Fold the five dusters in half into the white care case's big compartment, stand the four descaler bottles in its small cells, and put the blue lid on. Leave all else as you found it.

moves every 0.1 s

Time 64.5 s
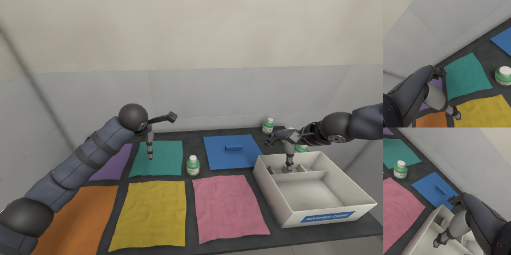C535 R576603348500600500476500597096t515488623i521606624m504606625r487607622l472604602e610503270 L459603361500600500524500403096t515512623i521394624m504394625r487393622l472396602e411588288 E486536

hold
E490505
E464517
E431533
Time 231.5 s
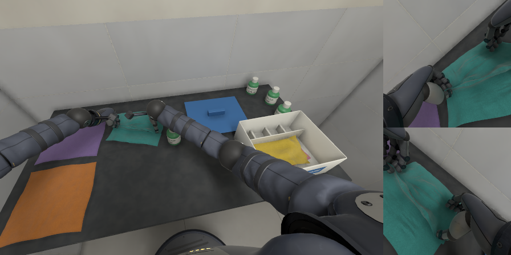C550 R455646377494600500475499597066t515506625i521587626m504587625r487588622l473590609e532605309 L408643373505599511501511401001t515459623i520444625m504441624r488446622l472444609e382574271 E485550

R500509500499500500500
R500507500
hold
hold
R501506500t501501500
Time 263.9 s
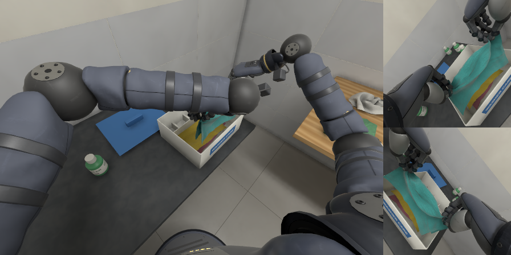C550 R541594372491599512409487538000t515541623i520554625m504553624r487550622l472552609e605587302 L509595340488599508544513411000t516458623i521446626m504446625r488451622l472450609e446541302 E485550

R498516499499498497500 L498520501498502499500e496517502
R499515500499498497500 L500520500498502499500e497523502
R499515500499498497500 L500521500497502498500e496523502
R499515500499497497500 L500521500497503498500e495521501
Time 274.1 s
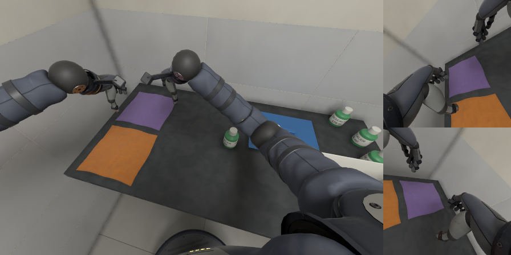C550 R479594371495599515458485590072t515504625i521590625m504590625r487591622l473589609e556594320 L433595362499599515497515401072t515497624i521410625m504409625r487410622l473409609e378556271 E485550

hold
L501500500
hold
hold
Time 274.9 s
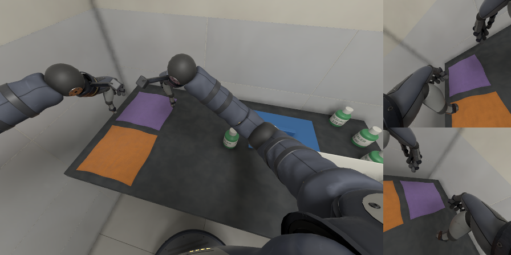C550 R476596369495599514462485591071t515504624i521589625m504590625r487590622l473589609e553596319 L430597361500599515495515401071t515496624i521410625m504410625r487410622l473409609e376557268 E485550

R479516482499508500500r500499500e483506496 L477516492499505499500t500499500m500501500
R476520479498509500500i500499500r500499500l499502500e485500499 L475519491499506500500t500498500i500502500l500501500
R476522478498510501500t500505500i500497500m500499500e487495502 L474522491498506499500t499499500i500501500m500501500r500501500
R476523478498510501500t501500500i500499500m500499500r500499500l500502499e483498500 L475523492498507499500t500498500i500501500
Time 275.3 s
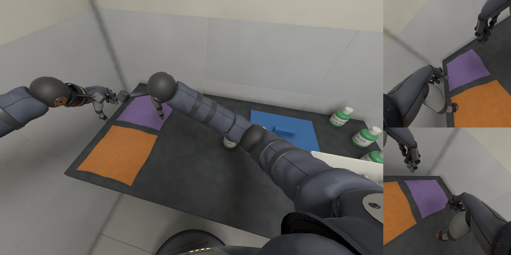C550 R467605360497599513474487596069t515505624i521588625m504590625r487590622l472590609e547596319 L420605358502599513487513402068t515495624i521412625m504411625r488411622l473410609e372559260 E485550

R478524479498510501500t500504500i500497500m500498500e478506494 L477525492498507499500t499500500m500501500
R478525479498510500500t500499500i500501500m500499500e475510489 L478525492498506500500
R479526479498510500500l500499501 L479525492498506500500
R479526479497510501500 L481526492498506499500
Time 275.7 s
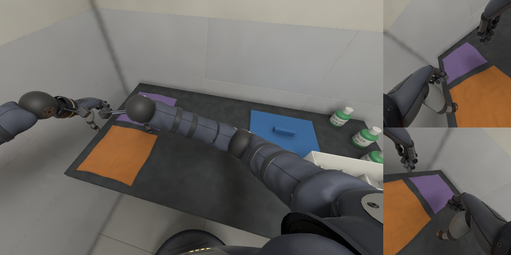C550 R459614352498599511487489599066t515507625i521587625m504588625r487589622l473590608e537600315 L412614355503599510478510403068t515494624i521412625m504412625r488411622l473410608e369562254 E485550

R480527479497510501500 L482527492497506499500
R480527479497510501500l500501500e479506489 L483527492497507500500
R481527479497510501500e482499495 L484527493497507500500
R482527480497510502500e483495498 L485527493496507500500
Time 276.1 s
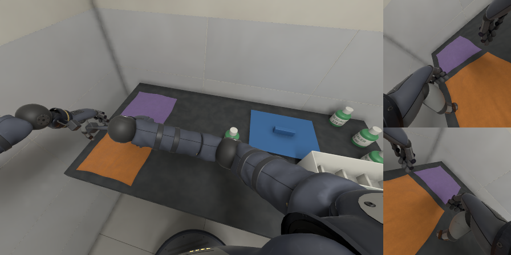C550 R449627342497600506504494600067t515506625i521588625m504588625r487589622l472591609e527602310 L403627351505600505468506405068t515495624i521412625m504412625r488411622l473410608e368566251 E485550

R484529481496509502500e485494498 L487529494496506500500
R486531484497508502500e488495498 L489531494497505500500
R491529490498505501500e493496499 L494530496498504500500
R496526495e498497501 L497527498
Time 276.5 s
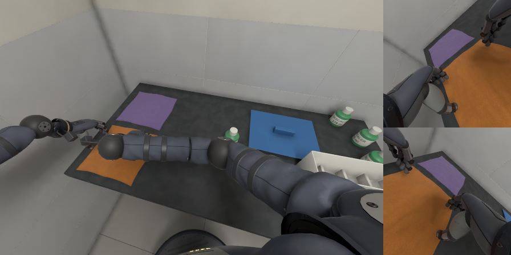C550 R443640336496600503516498599067t515506625i521588625m504588625r487589622l472590609e522600309 L399640348506600500461502408068t515495624i521412625m504412625r488411622l473410608e370571252 E485550

R500521499e501498502 L500521500
R501515500e502499502 L501515500
R501507500e501499501 L501507500
Re501499501 L500502500
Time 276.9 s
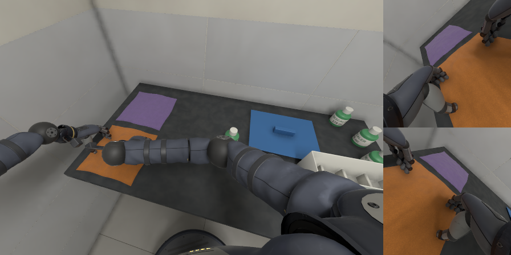C550 R443646335496600502516498599067t515506625i521588625m504588625r487589622l472590609e522600309 L398646348505600499460502408068t515495624i521412625m504412625r488411622l473410608e371574253 E485550

R500500500
hold
L500500500
R500504500 L500503500
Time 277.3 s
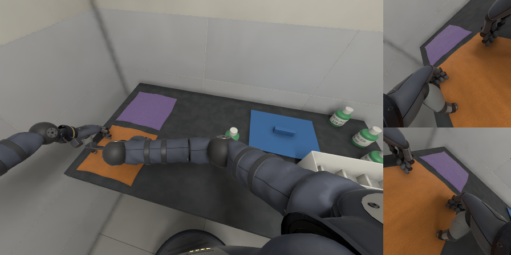C550 R443647335495600502516498599067t515506625i521588625m504588625r487589622l472590609e522599310 L398647348505600500460502408068t515495624i521412625m504412625r488411622l473410608e371574253 E485550

R500508499 L500506500
R500508499
R500507500 Lt500499500
R500506500 L500503500t501499500
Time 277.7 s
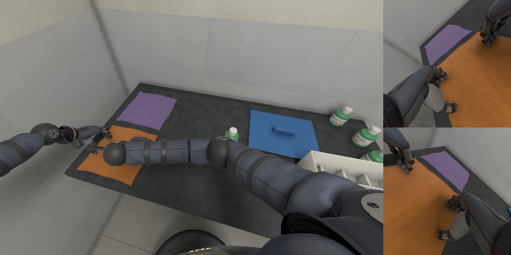C550 R442648336495600502516499599067t515506624i521588625m504588625r487589622l472590609e522600310 L398648349505600500460502408068t514495624i521412625m504412625r488411622l473410608e371575254 E485550

R500505500 L499504500
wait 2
Rt501499500
R500505500501500500500 L500504500
Rt500504500i500495500m500495500r500496500l500496500 L500504500501500499500t501494500i500505500m500504500r500504500l500505501
Rr500495500l500495500 Li500506500m500505500r500505500
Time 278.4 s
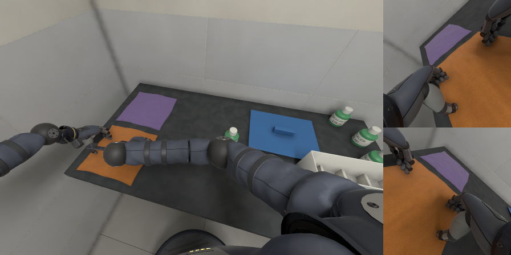C550 R442648336495600503516498599067t515506624i521587625m504588625r487588622l473589609e522600310 L398648349505600500460502408067t514495624i521413625m504412625r488412622l473411609e371575254 E485550

R500504500t500505500r500495500l500497500 Lm500505500r500505500
Rm500499500r500495500l499497499 L500505500i500501500m500500501r500506500l500505500
R501505501t501509500i500497500m500498500r500495500 Lt501489500i500503500m500501500r500506500l500505500
Rt501514500i500494500m500497500l499498498 Lt501485500i500505500m500502500
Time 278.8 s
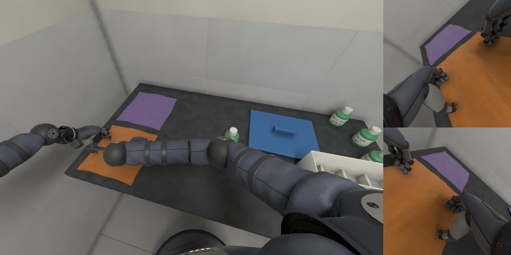C550 R442648335495600503516498599061t514508624i521583625m504585625r487582622l473582610e522600310 L398648349505600500461502408062t515493624i521418625m504416625r488419622l473418609e371575254 E485550

Lt501484500i500506500
R501505502501501499500t501514499i500496500m500496500r500498500l500499500 Lm500503500r500501500l500501500
Rt501511499r500497500l500498500 Lm500503500r500502500l500502500
Rt501508500m500498500r500496500l500497500 Lt501489500
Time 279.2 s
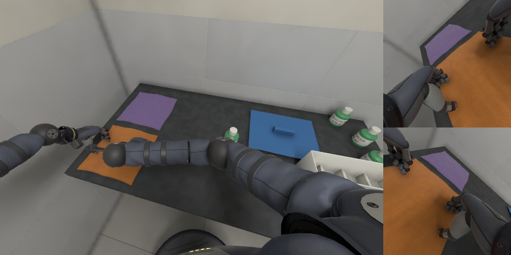C550 R442648335495600503516498599052t514512624i521577625m504582625r487578622l472581609e522600310 L398648349505600500461502408055t515490624i521423625m504418625r488422622l473420609e371575254 E485550

Rm500498500r500496500l500496500 Lt501491500i500499500r500502500l500502500
Rt501506500 Lt500492500r500502500
Rt501505500i500501500 Lt500494500i500498500
R501505504500500499500t501504500
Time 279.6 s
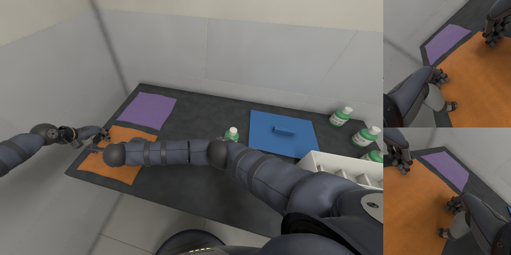C550 R442648335495600503516498599052t514511625i521577625m504581625r487575622l472577609e522600310 L398648349505600500461502408055t515491625i521423625m504419625r488424622l473422609e371575254 E485550

Rt501506500 L501504502t501492500
Rt501511499i500498500m500498500 Lt501487499i500502500m500501500
Rt501515499i500495500m500498500 Lt501483499i500504500m500502500
Li500504500
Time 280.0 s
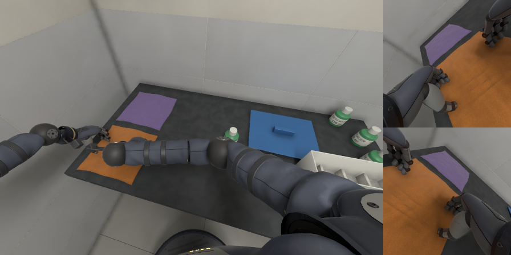C550 R442648335495600502516499599050t515513624i521576625m504580625r487575622l472577609e522600310 L398648348505600500461502408053t515490624i521423625m504420625r488424622l473422609e371575254 E485550

Rt501515498i500496499m500496499r500498500l500498500 Lt501484499i500504500m500502500r500501500l500502500
Rt501514498i500496499m500495499r500497500l500497500 Lt501485498i500504499m500503499r500503500l500503500
Rt501513498r500497500l500497500 Lt501486498i500504499m500504499r500504500l500504500
Rm500497500r500497500l500497500 Lr500504500l500504500
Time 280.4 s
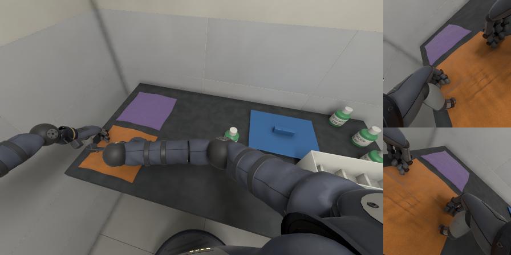C550 R442648335495600502516499599037t515521624i521570624m504576624r487572622l472574609e522600310 L398648348505600500460502408040t515481624i521428624m504424624r488427622l473424609e371575254 E485550

Rt501508499i500499500m500498500 Lt501493499i500501500m500502500
Rt500505500r500498500l500498500 L501504502t500503501i500495501m500499501r500495500l500496500
R502505503500500500500t500503500i500501501m500499501r500498500 Lt500504501
Rt500501500l501498500 Lt500505501
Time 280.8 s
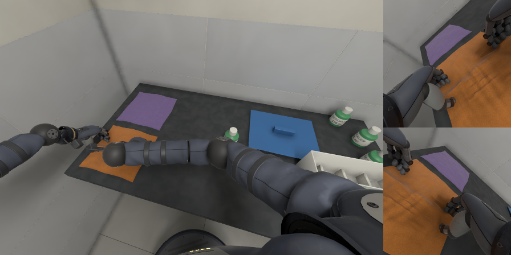C550 R442648335495600502516499599034t515522624i521570624m504574624r487570622l472572609e522600310 L398648349506600500461503408040t515481624i521427625m504425625r488426622l473424609e371575254 E485550

R502505503r500498500
R499501501500500500500l500498500 L499501501
Lt501503500
Rl500499500
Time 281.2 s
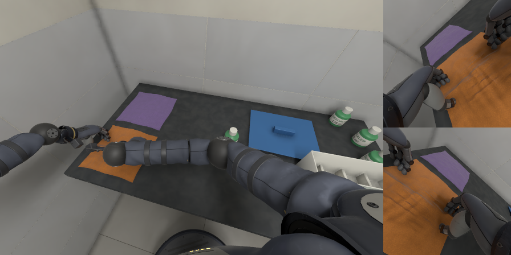C550 R442648335495600502516499599034t515522624i521571625m504572625r487568622l472570609e522600309 L398647349506600500460503408044t515483625i521424625m504424625r488423622l473422609e371575253 E485550

R500501500t500502500i500499500m500500501r500499500
Lt500501500
R500502500 L500502500i500499500l500499500
R500504500501500500500t500499500i500501500r500502500l500502500 L500504500499500500500
Rt500498501i500502500r500505500l500504500 L500505500t500502501
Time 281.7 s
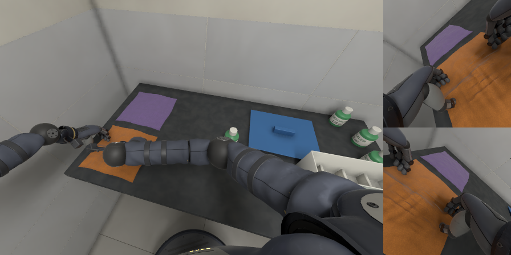C550 R442648335495600503516498599032t515524624i521570625m504572625r487567622l473570609e522600309 L398648349506600500460502408044t515483624i521424625m504424625r488423622l473421609e371575254 E485550

Rt500497500r500505500l500505500 L500505500499500501500
R500505500t500499501i500499500r500498500l500498500 Lt500500501r500506500l499506500
Rt500503500i500497500m500499500r500495500l500495500 Lt500495499i500503500m500502500
Rt500508499i500494499m500498500 Lt500490498i500505499m500503499
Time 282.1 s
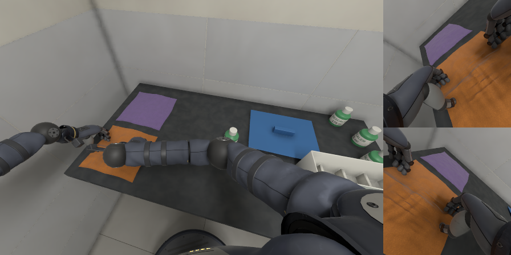C550 R442648335494600503516498599032t515524624i521570625m504572625r487568622l472570609e522600309 L398648349505600499461501408043t515482625i521424625m504424625r488427622l472426609e371575254 E485550

Rt501510498i500494499m500496499r500497500 Lt500488497i500506499m500504499r500502500l500502500
Rt501510498i500495499l500499500 L500505500t500489498i500505499r500501500
Rt500507498m501495499r500498500l500498500 Lt500491499m500505500r500502500l500502500
Rt500505499i500498500r500498500 Lt501495500i500503500l500502500
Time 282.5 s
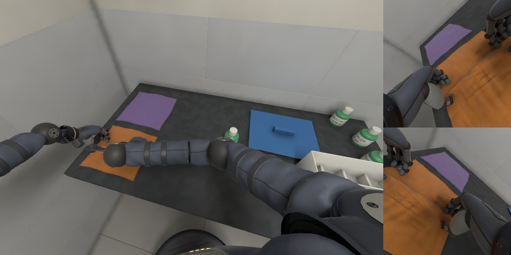C550 R442648335494600504516497599020t516532623i521564624m504571624r487566622l472568609e522600309 L398648349505600500460501408030t515473623i521430624m504425624r488430622l472427609e371575254 E485550

Rm500496500l500498500 Lm500504500r500502500l500502500
Ri500498500m500496500r500498500 Lt500496500i500502500m500505500r500503500l500503500
Rt500501500r500498500l500498500 Lt500500501l500503500
Rt499498501i500499500m500496500r500498500 Lt500502500i500500501r500503500l500503500
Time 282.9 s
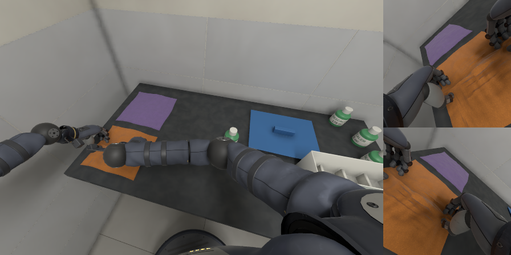C550 R442648336495600504516497599016t516535622i521562624m504570625r487564622l472565609e522600309 L398648349505600500460502408025t516469623i521433624m504427625r488433622l472431609e371575254 E485550

Rt499496501i500501500 Lt500503501l500502500
R499504498500500499500t499495501i500502500r500498500l500499500 L499505498500500499500t500504501i500499501r500502500l500502500
R499505498502500499500t499496501 L499505498501500499500m500504500
R499505497503500499500t500501500i500500501 L499506497501500499500t500499500i500502500m500505500
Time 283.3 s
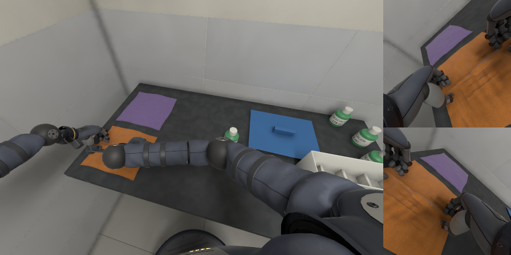C550 R442648336495600506516495599019t516533623i521564624m504569625r487563622l472564609e521600309 L398648349506600501461504408024t516470623i521432625m504429625r488435622l472433609e371575253 E485550

Rt500505500i500497500m500496500 Lt500495499i500504499m500505500r500501500l500501500
Rt500505499i500496499 L500505499t500494499i500505499r500502500l500502500
Rt501504499i500496499m500496499r500498500l500499500 Lt500495499m500505499
Rt501504499i500497499m500496499l500498500 Lt500498500r500502500l500502500
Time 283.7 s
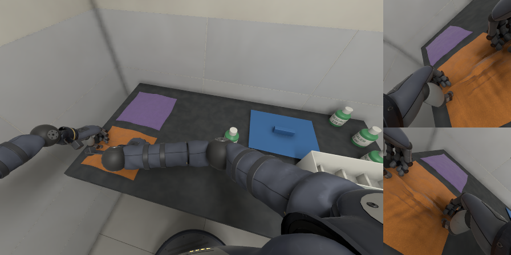C550 R442648335496600507515494599012t515536622i521560624m504565624r487561622l472563609e521601309 L398648349506600503461505408016t516465622i521437624m504431625r488437622l472435609e371575253 E485550

Lt500502501l500502500
Rt501504499r500499500 Lt500504501i500499500m500504500r500501500
R501504502i500499500 Lt500505501r500501500
R501504502501501500500t501504499m500498500r500499500 L499505498i500498501r500501500l500501500
R501504502502501500500i500499500l500499500 L499506498501500499500t500505501
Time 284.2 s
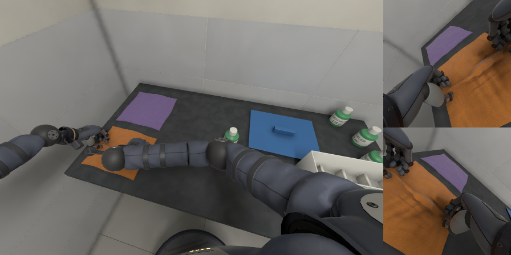C550 R442648335495600507515494599009t515537622i521559624m504563624r487560622l472562609e521601309 L398648349506600503461505408017t515466623i521436624m504432625r488439622l472437609e371576253 E485550

Rt501505499i500498500 Lt500501500i500501500
R501505502501500499500t501506499r500499500 Lt500496499i500504499m500504499
R501504502m500498500l500499500 L499506499500500500500t501494499i500506499m500505499
Rt501506499i500498500r500498500
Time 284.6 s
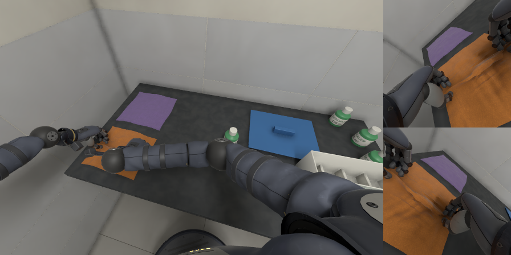C550 R442648335495599509516492598006t515539622i521557624m504562624r487559622l472561609e521601309 L398648349507600505461507408014t515465622i521439624m504433625r488439622l472438609e371576252 E485550

Rm500497500l500498500 Lt501494499m500505499r500501500
Rt501506498i500497499r500498500 Lt501494499i500502499m500505499r500502500l500501500
Ri500497499m500497499l501498500 Lm500505499l500502500
Rt501506498i500497499m500497499r500498500 Lm500505499r500502500
